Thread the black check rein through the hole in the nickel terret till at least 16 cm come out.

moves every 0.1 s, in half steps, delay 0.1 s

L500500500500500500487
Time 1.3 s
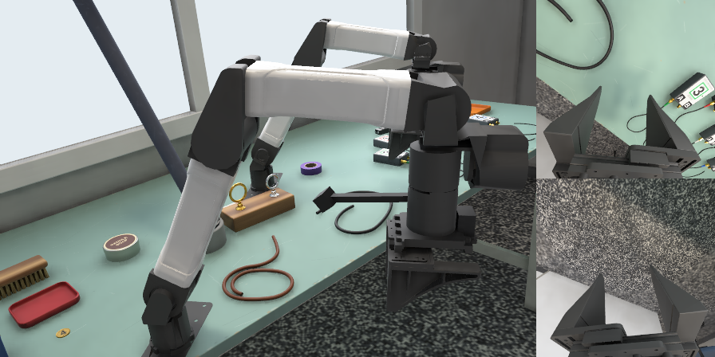C522 R528599383498600501523500597075 L562604527498600500523500597075

L487500497500488500500
L468500488500470500486
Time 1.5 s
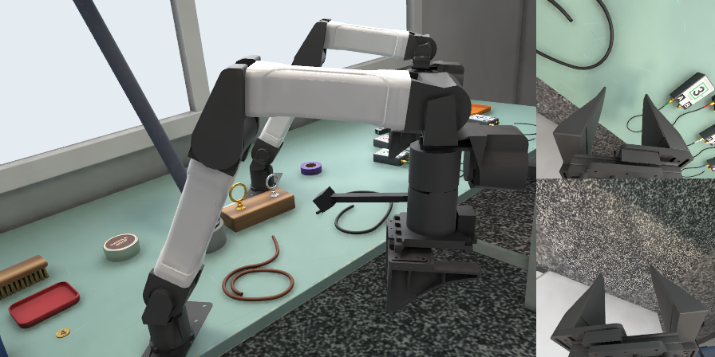C522 R528599383498600501523500597075 L561604527498600500523501597062

L434502478501446498500
L403504462503426497487
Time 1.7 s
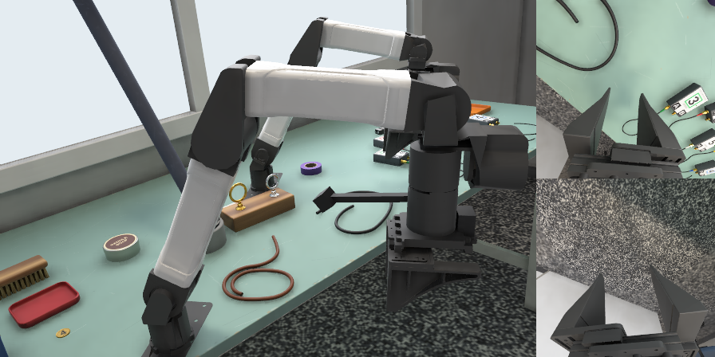C522 R528599383498600501523500597075 L557604526497600500510500600048

L381510454503414497500
L378518452501410496495
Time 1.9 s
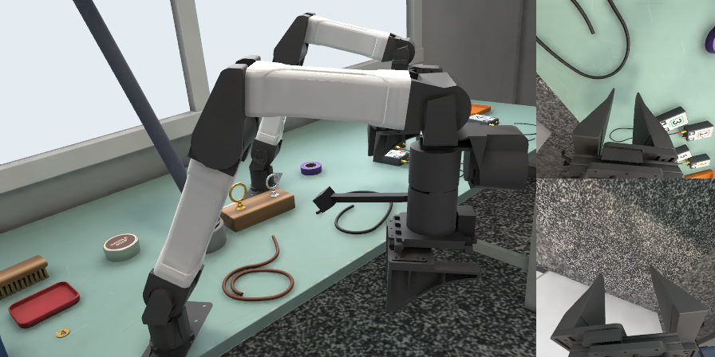C522 R528599383498600501523500597075 L546605521498600500482499598035

L390530459500410497500
L407538468500410497500
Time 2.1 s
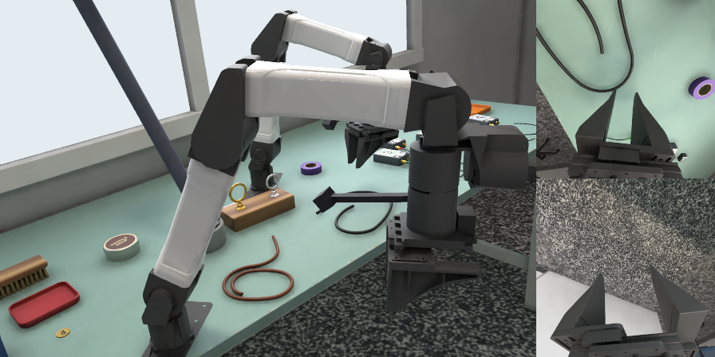C522 R528599383498600501523500597075 L534606516499600500453500588030

L436542480501430498500
L465540489500460497500
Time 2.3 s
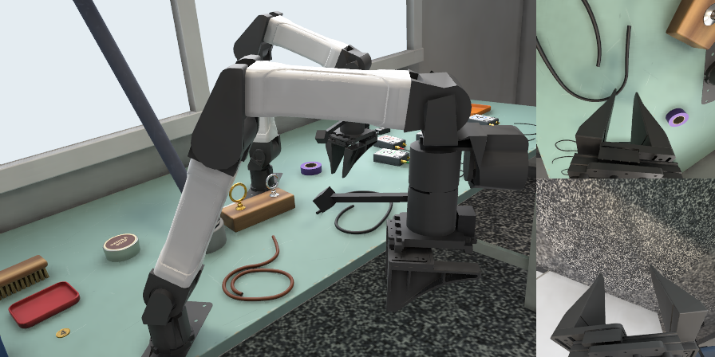C522 R528599383498600501523500597075 L525610514499600500428499570030

L488530495500484497500
hold
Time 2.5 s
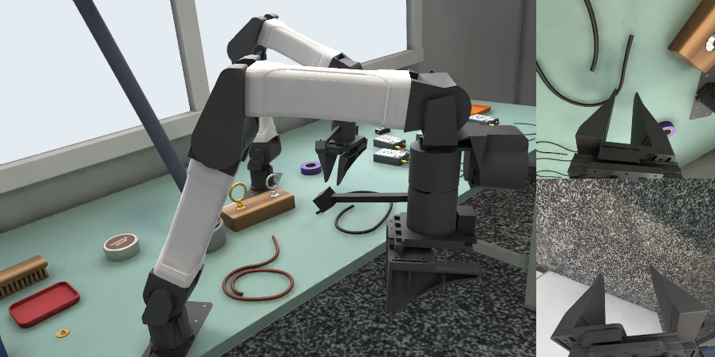C522 R528599383498600501523500597075 L523614513499600500421499561030

L501502498
hold
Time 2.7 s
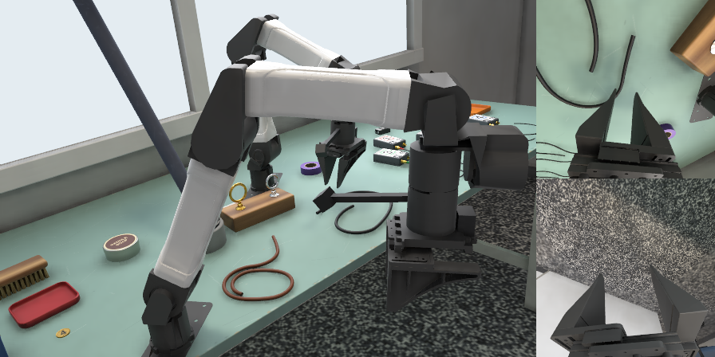C522 R528599383498600501523500597075 L523615513500600500421500561030

L500500500
L501510498498500496500
L504528495494500492500
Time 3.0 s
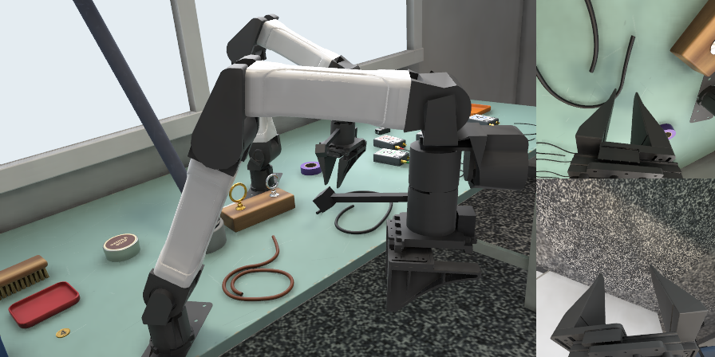C522 R528599383498600501523500597075 L523615512500600500421500561030

L504542495492500491500
L505548494492502491500
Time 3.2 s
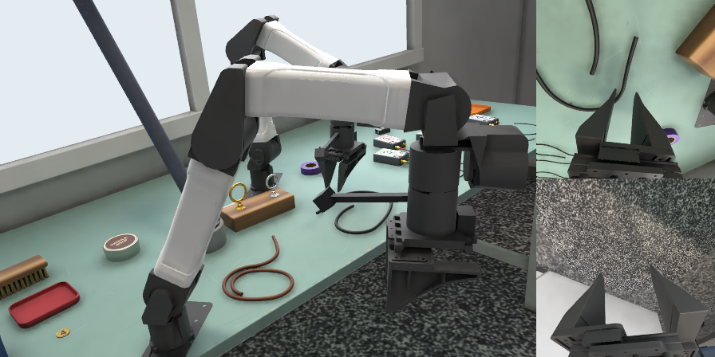C522 R528599383498600501523500597075 L523618512503600498421504561030

L504542495494502492500
L503532497
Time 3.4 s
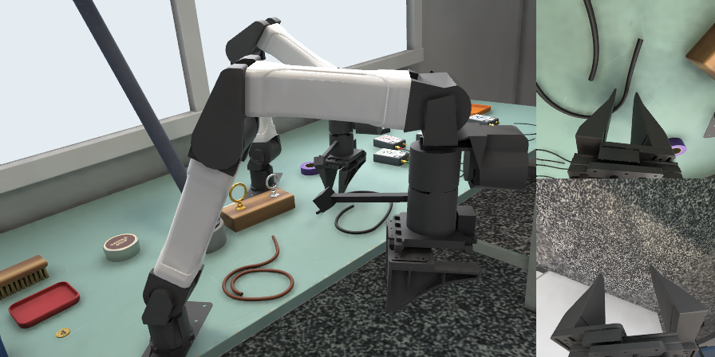C522 R528599383498600501523500597075 L524623512506600495421508561030

L498520499
L498518499499500502470
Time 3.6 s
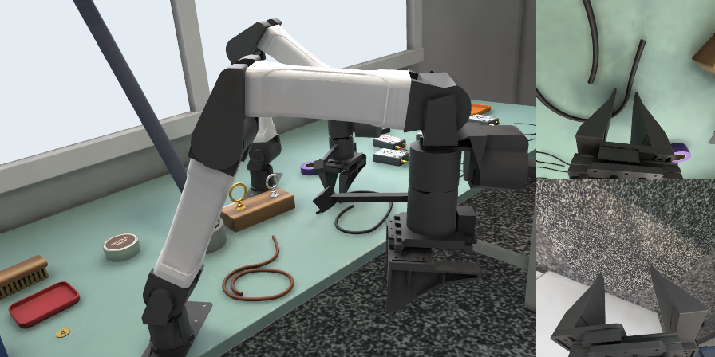C522 R528599383498600501523500597075 L524624511507600494422509561030

hold
hold
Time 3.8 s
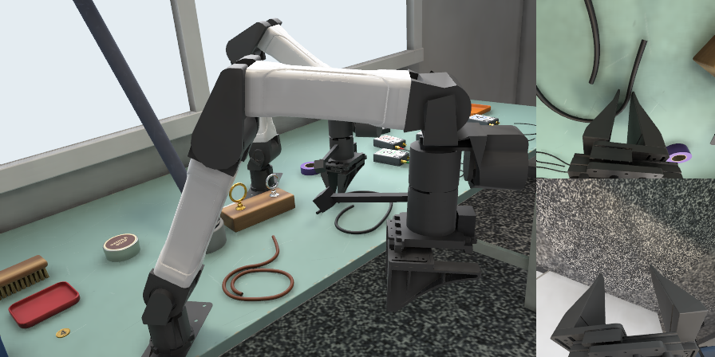C522 R528599383498600501523500597075 L524624511507600494422510561009

hold
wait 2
R496498507500494500495 L497512500
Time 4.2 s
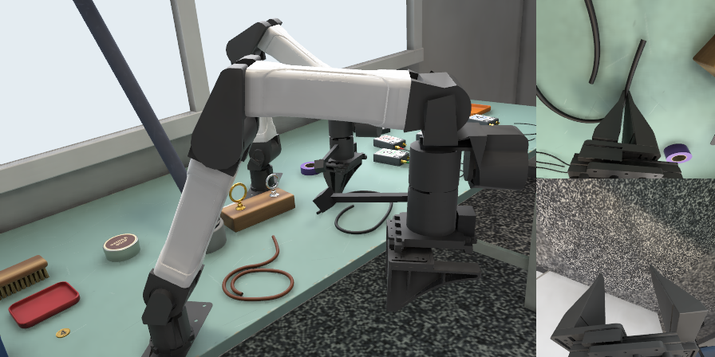C522 R528599383498600501523500597075 L524624511507600494422510561005

R493496518500488497489 L497506500
R486492535500478494500 L496496499500504503500
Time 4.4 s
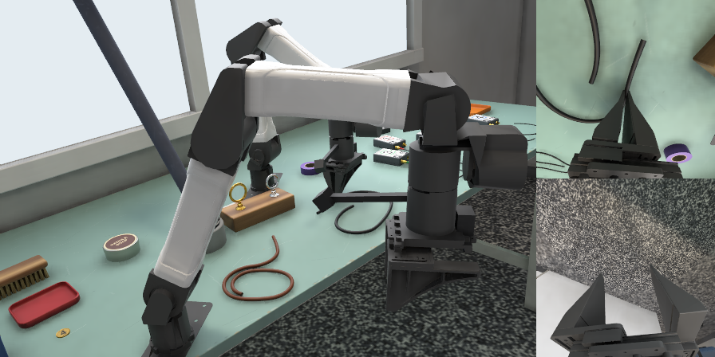C522 R527599384498600501521500598065 L524624511507600494422510561005

R479488556500466494495 L494484495499510504500
R474488577499452492500 L495476490495524506500
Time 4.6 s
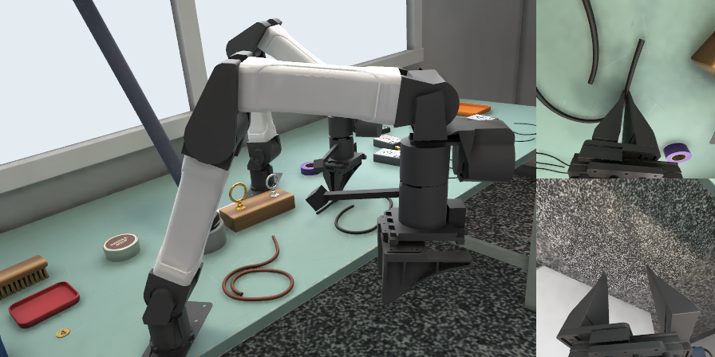C522 R526598388500600501512499599059 L523624511506600494423509563005

R466488592501444490494 L496474486491538508500
R460488605499440489500 L493474481489548509500
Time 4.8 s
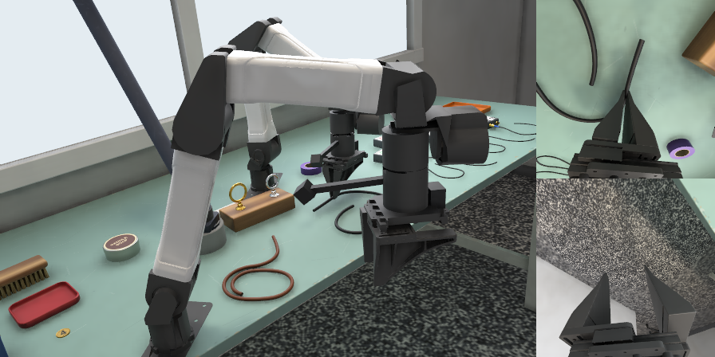C522 R523597396503600501495499600053 L523621510503600491429508570005

R457486616500438487495 L490474478488550511500
R453488620502438488500 L488476480485550511500
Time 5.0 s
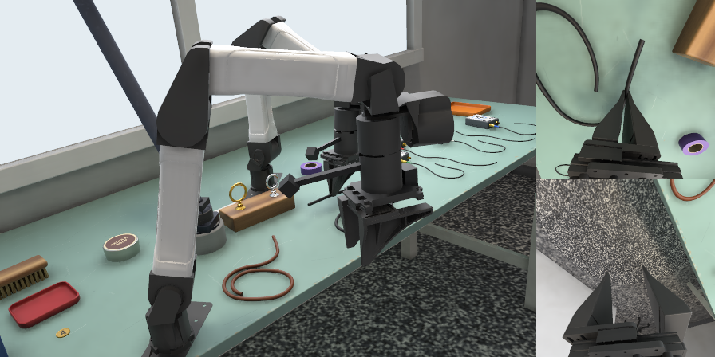C522 R519595408506600502474500597048 L522619508498599487442509581005

R449490619501438490494 L487480478485550511500
R446492619501440490500 L484484476484550510500
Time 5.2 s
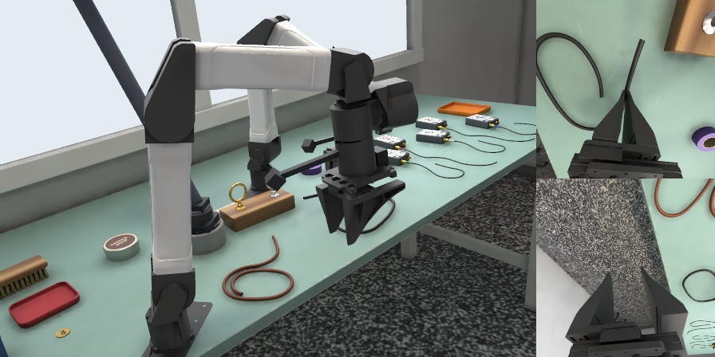C522 R515594420510599505454500589042 L521617506492598483456511589005

R446492622501440490495 L484486473482550509500
R446492622502440488500 L482488474479550509500
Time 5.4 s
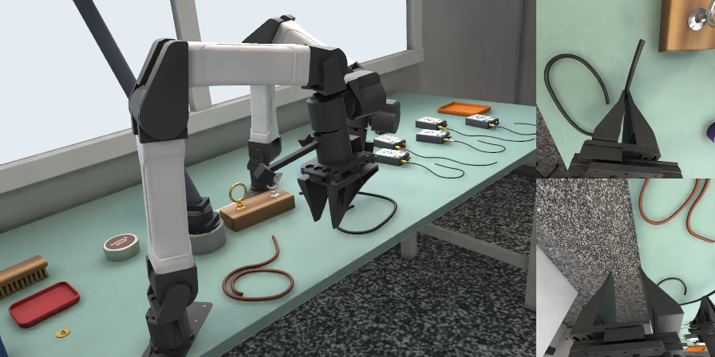C522 R510594432512599507436502577037 L519615504485597480471516595005

R447494621502440488497 L482490474479548509500
R449496619502440488500 L479490475478548507500
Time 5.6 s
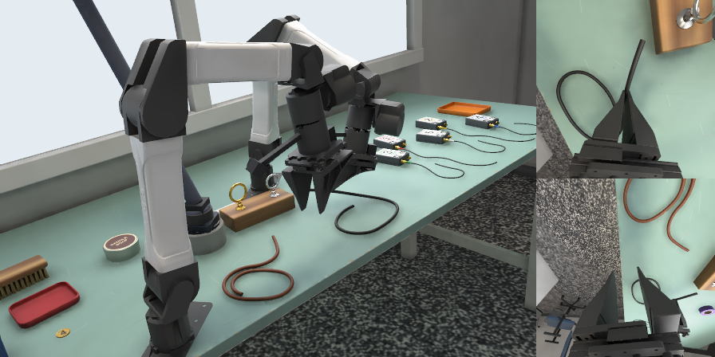C522 R505593445514598511422504562034 L518614501479595476487522597005

R452500622502440488500 L478492476476548506500
R453504626503438487500 L476494479475548508500
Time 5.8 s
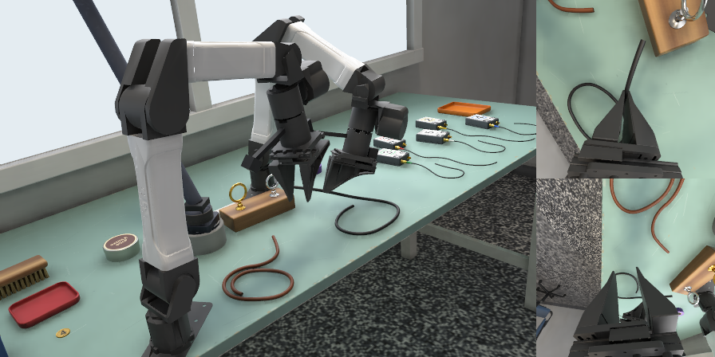C522 R499593457515598515411507545034 L516613499473592473503529596005

R453506626503436487500 L476496482474546506500
R452508625503434487500 L476496485472544505500
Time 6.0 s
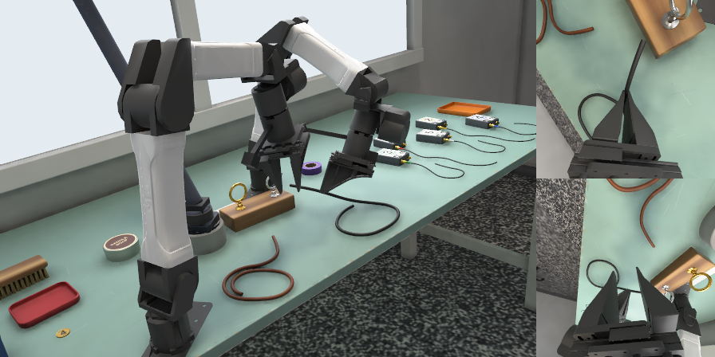C522 R495593470516597519404511525034 L513613497466589470517537591005

R450510623503432487500 L478498486473542504500
R452512622504426485500 L481498492476536503500
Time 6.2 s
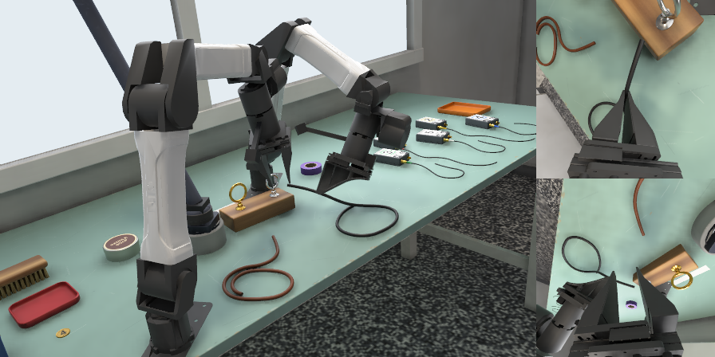C522 R490594482515596524401515503034 L511613495460586467530546584005

R456516620507422485500 L483498496479530503500
R459520607509424487500 L480500502486520501500
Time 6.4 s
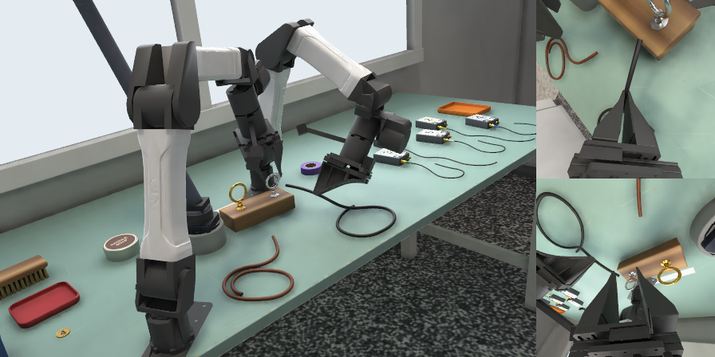C522 R486595494513594530405520478034 L509613495456583465539553576005

R462522591509428487500 L479502503492512501500
R472522570509436487500 L481502507
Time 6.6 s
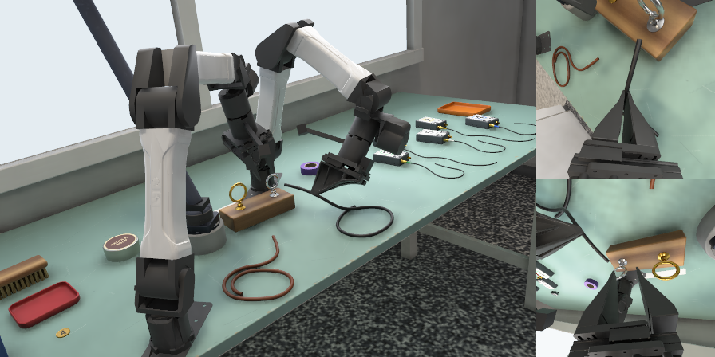C522 R482597504509593536414526455034 L508613495454581464543556571005

R481522557509446489500 L488500505
R486528541504468495500 L493498502
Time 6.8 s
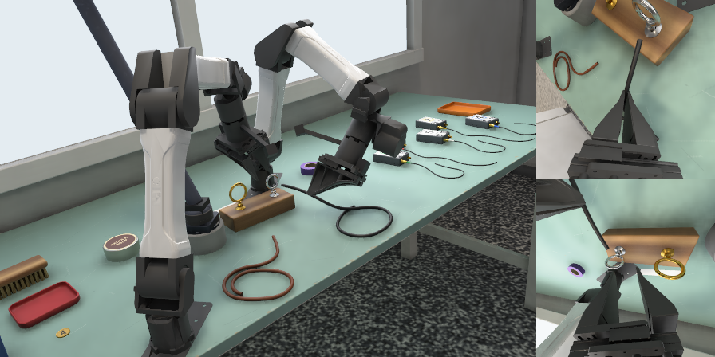C522 R479599511505591541427531439034 L506613496453581465544556570005

R493536530500486497500
R497534519
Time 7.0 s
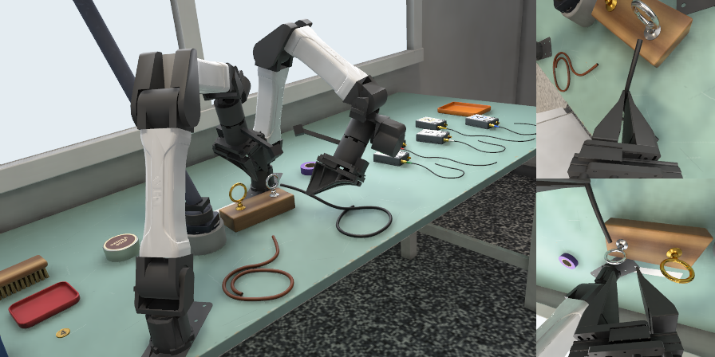C522 R479601515503591542433533433034 L505613496453581465544556570005

R498522512
hold
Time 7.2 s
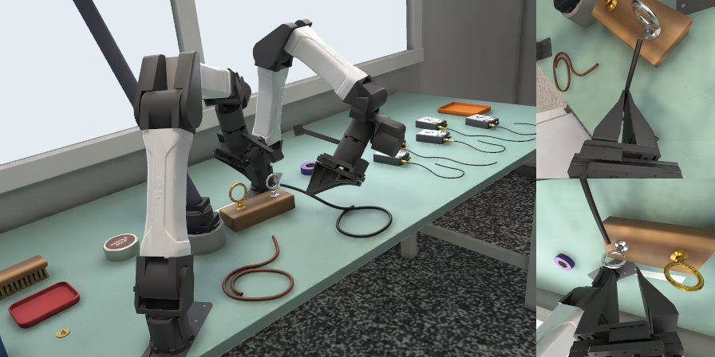C522 R478604516503591542434533433034 L505613496453581465544556570005

hold
R499506502
hold
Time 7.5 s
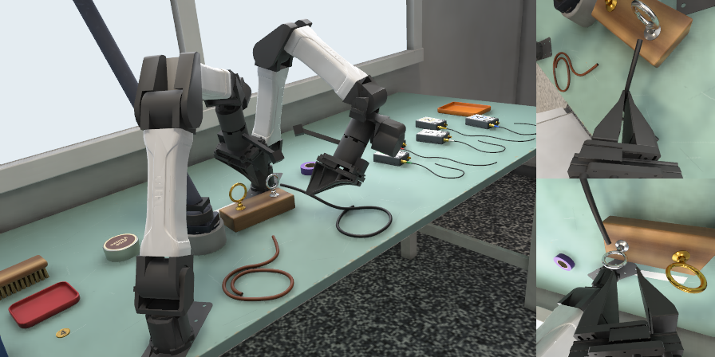C522 R479605517503591542434534433034 L505613496453581465544556570005

hold
R500506503502500501500 L496498499
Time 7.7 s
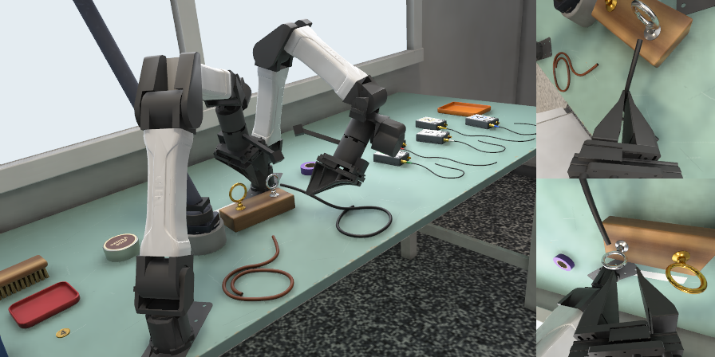C522 R479605517503591542434533433034 L505613496453581465544556570005

R500508506 L492498501
R498510506503498503500 L489496504
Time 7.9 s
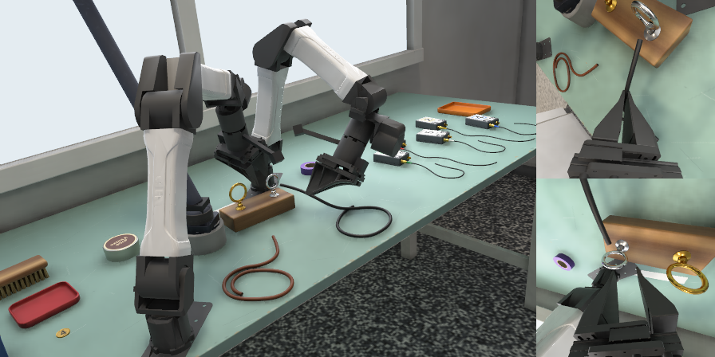C522 R479605517503590543434534433034 L505613496453581465544556570005

R503508505503500503500 L486494507
R505508507505500504500 L480490512
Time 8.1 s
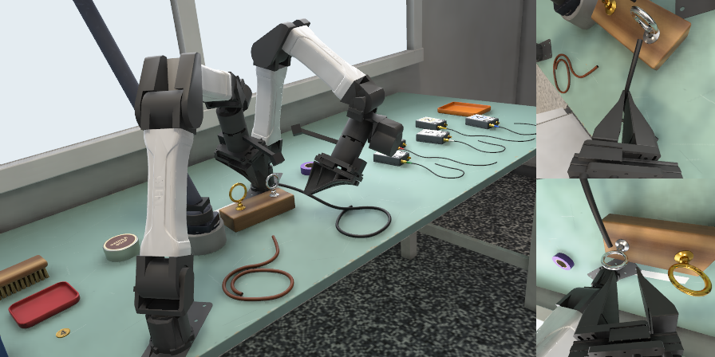C522 R479606517502590544434534433034 L504613497453581465544556570005

R506506508505500504500 L473490519
R506508505505500504500 L468488522
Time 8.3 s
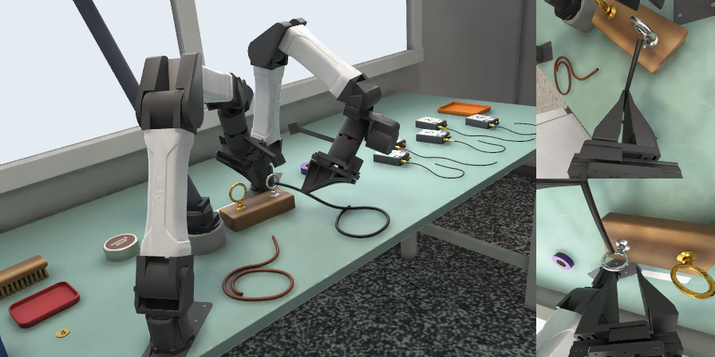C522 R479606518501589545433534434034 L502612498453581465544556570005

R503508505503500503500 L464490524
R502508504503500503500 L465494526
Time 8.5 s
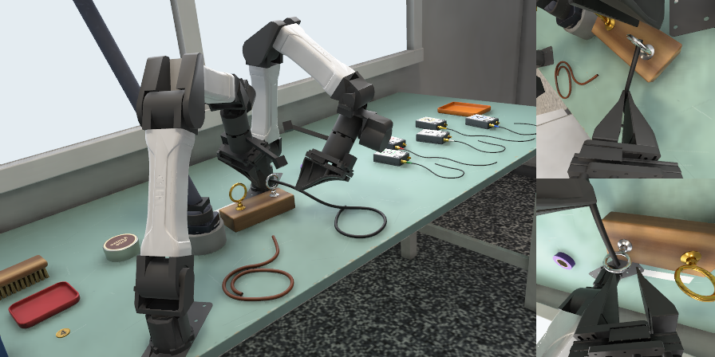C522 R480607519500588547433535435034 L499611500453581465544556570005

L467498527
L472496521
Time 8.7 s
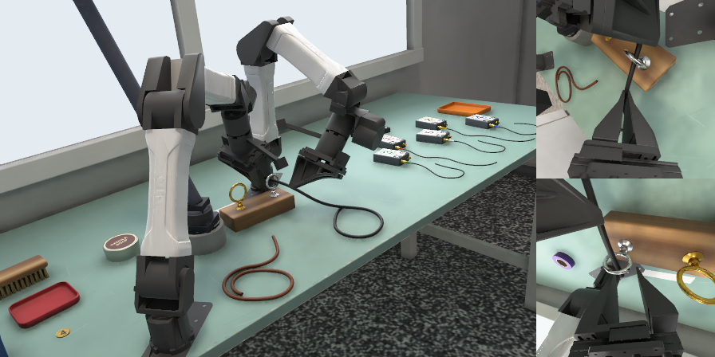C522 R480607519500588548432535435034 L495611503453581465544556570005

L480496514
L489498507
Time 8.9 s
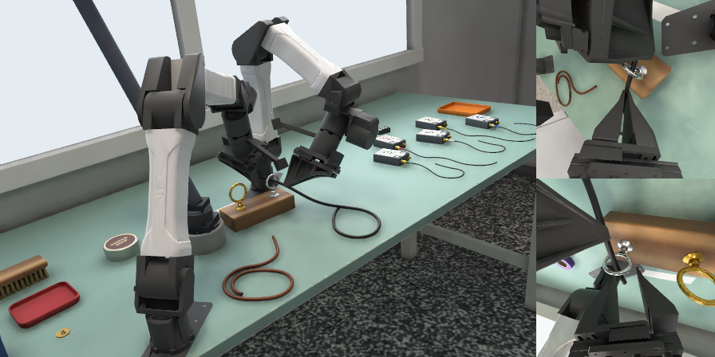C522 R480607519500588547433535435034 L493610505453581465544556570005

L495500503
L499498502
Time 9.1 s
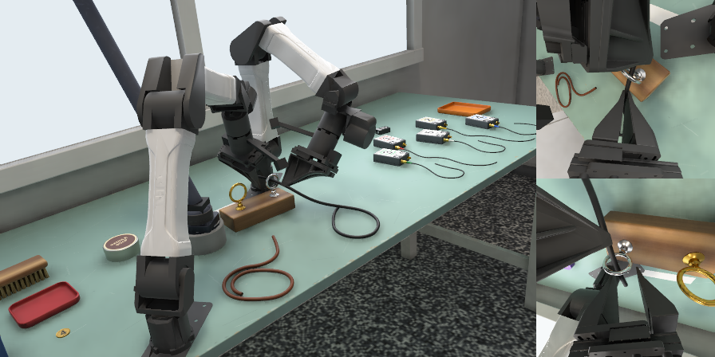C522 R480607519500588547433535435034 L492610505453581465544556570005

R501502498500500500466
hold
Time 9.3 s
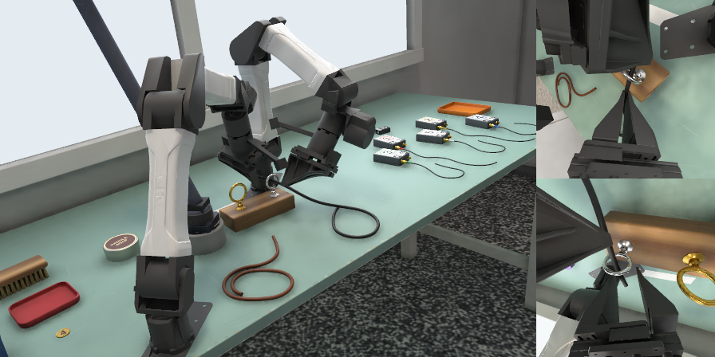C522 R480607519500588547433535435034 L492610505453581465544556570005

hold
hold
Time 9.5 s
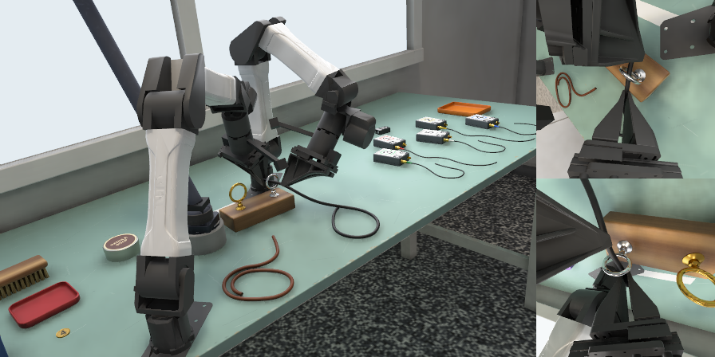C522 R480607519500588547433535435005 L492610506453581465544556570005

hold
hold
L500498500499500502521
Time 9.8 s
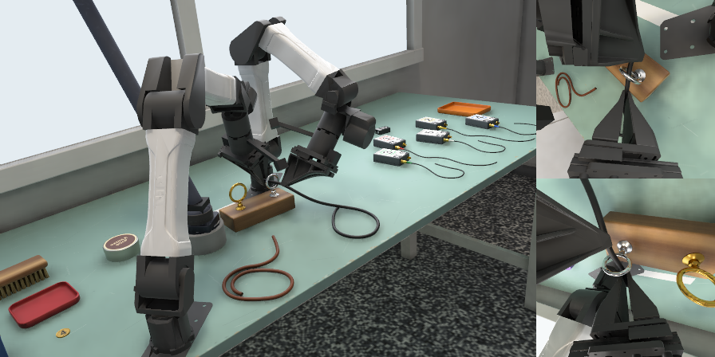C522 R480607519500588547433535435005 L492610506453581465544556570005

hold
hold
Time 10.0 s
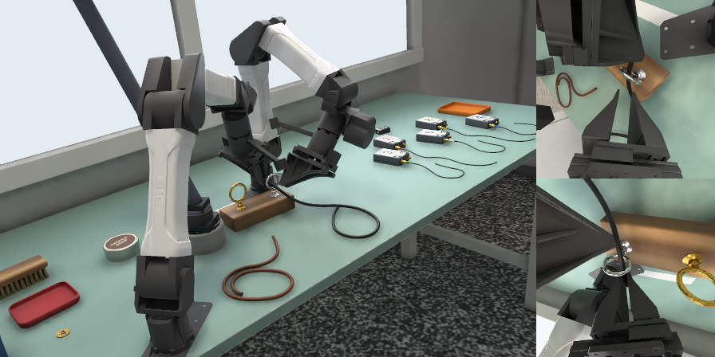C522 R480607519500588547433535435005 L492610506452580464544557570026

hold
R496498499 L507494501502498501500
R484498500 L520484504502492504500
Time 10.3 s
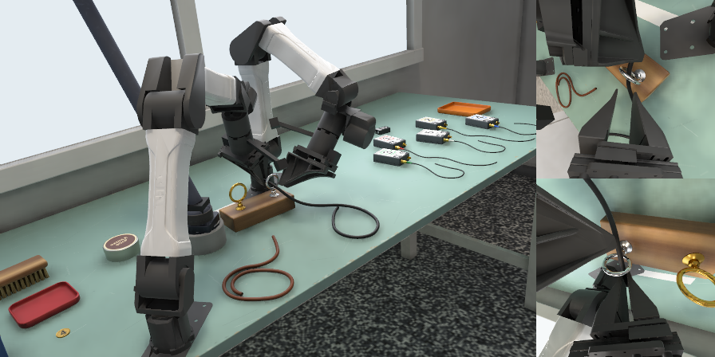C522 R480607519500588547433535435005 L492610506452580465544557570026

R467498496498498509500 L533474504502480504500
R438494492492494522500 L539470507503462505500
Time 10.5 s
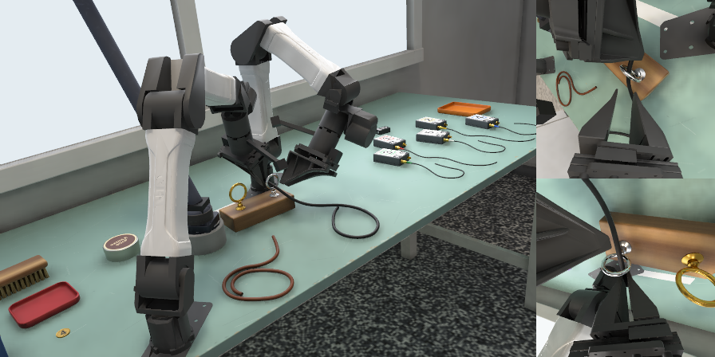C522 R479608519500588547432534435005 L494609506452580464542557571026

R415492486487492534500 L541468511504448508500
R403492481482490540500 L545466518504442508500
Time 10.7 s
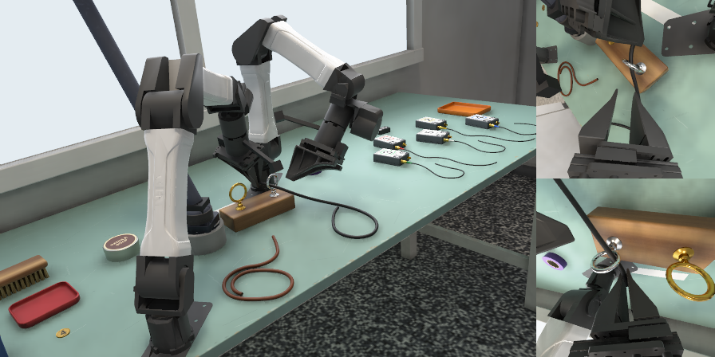C522 R473608518493589545432528433005 L497606507455580460533556576026

R400504470477490546500 L544468516503448505500
R399514461471492549500 L535476514502460504500
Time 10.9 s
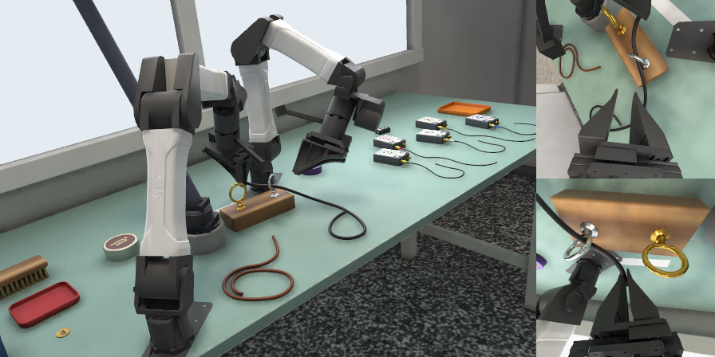C522 R464606517480589540431516429005 L502603509461579453515556582026

R406524457469494549500 L522486508500474503500
R417532458469496549500
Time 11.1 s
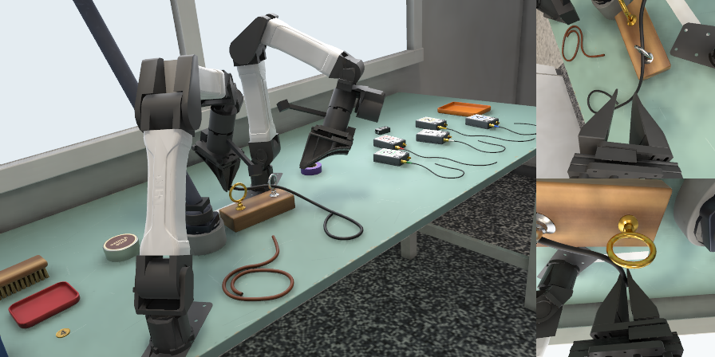C522 R454607513464588531432498427006 L505601511468580449503555584026

R436538467475498539500
R452542480485500521500
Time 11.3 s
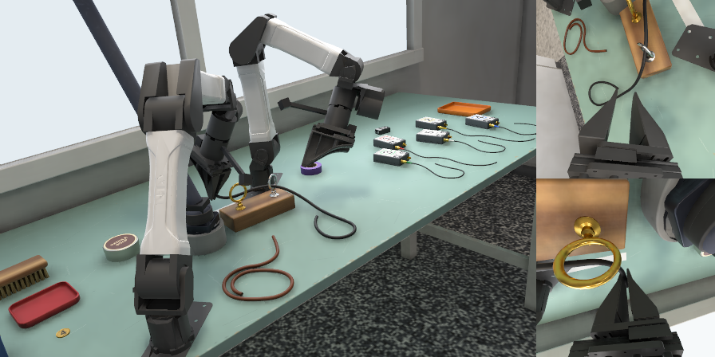C522 R446611509449583521435478427006 L506600511469580448498554584026

R473538488492502509500
R484530491
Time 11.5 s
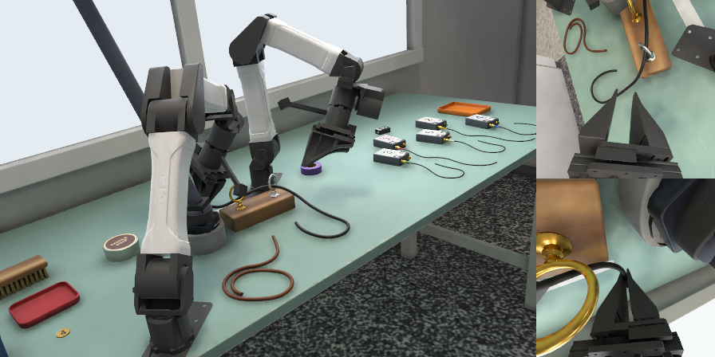C522 R441614507442580516438469428006 L506600511469580448498554584026

R491520495
hold
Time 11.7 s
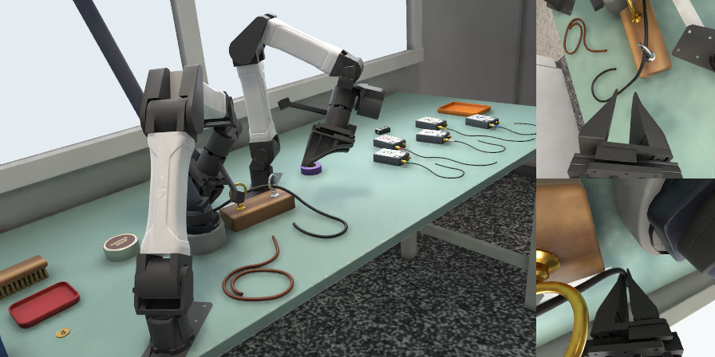C522 R440617507441579516438468429006 L506600511469580448498554584026

hold
hold
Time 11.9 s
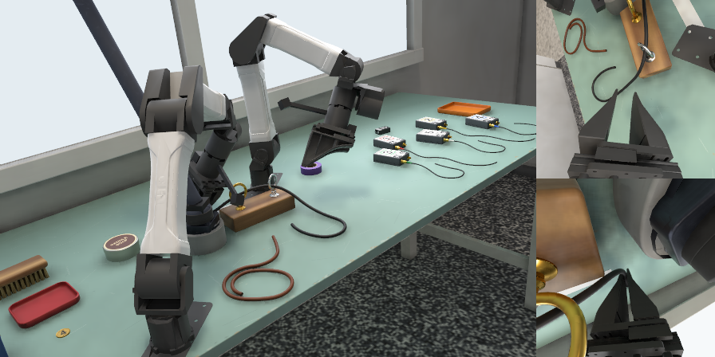C522 R439618506441579516438468429006 L506600511469580448498554584026

R500510506497510497500
R504514517497522495500
R509516523496530492500
